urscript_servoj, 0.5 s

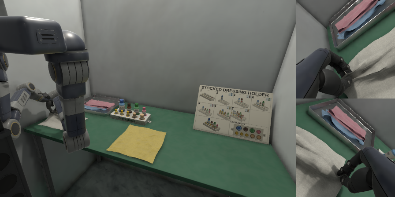R joints -65 11 7 98 -32 -82 51, 369 90 59, 6 4 -100, 100 7 6, 0, tips 13 41 123, 25 49 125, 6 58 124, -10 43 56, -22 42 51. L joints 52 -15 -20 120 18 -73 -35, 375 285 58, 6 0 -100, -100 1 -6, 0, tips 16 -41 122, 23 -56 124, 6 -55 123, -10 -43 56, -22 -42 51. Torso joints 600. Base. Camera -319 -621 541, 89 29 -36, 32 -95 3
servoj([-1.1367, 0.1908, 0.1296, 1.7139, -0.5625, -1.4285, 0.8931]) # right
rq_move(255) # right
set_thumb([0.013, 0.041, 0.123]) # right
set_index([0.025, 0.049, 0.125]) # right
set_middle([0.006, 0.058, 0.124]) # right
set_ring([-0.010, 0.043, 0.056]) # right
set_little([-0.022, 0.042, 0.051]) # right
servoj([0.9106, -0.2600, -0.3408, 2.1013, 0.3148, -1.2669, -0.6148]) # left
rq_move(255) # left
set_thumb([0.016, -0.041, 0.122]) # left
set_index([0.023, -0.056, 0.124]) # left
set_middle([0.006, -0.055, 0.123]) # left
set_ring([-0.010, -0.043, 0.056]) # left
set_little([-0.022, -0.042, 0.051]) # left
set_torso([0.600])
set_base([0.000, 0.000, 0.0000])

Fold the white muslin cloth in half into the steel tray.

servoj([-1.1123, 0.2249, 0.1128, 1.8470, -0.6386, -1.4824, 0.7983]) # right
set_thumb([0.016, 0.050, 0.120]) # right
set_index([0.022, 0.041, 0.122]) # right
set_middle([0.006, 0.058, 0.123]) # right
set_ring([-0.010, 0.042, 0.056]) # right
servoj([0.8856, -0.2254, -0.3661, 2.2526, 0.3357, -1.3184, -0.5253]) # left
set_thumb([0.016, -0.046, 0.120]) # left
set_index([0.023, -0.053, 0.123]) # left
set_middle([0.006, -0.053, 0.123]) # left
set_little([-0.021, -0.042, 0.051]) # left
set_base([0.000, 0.000, -0.0001])
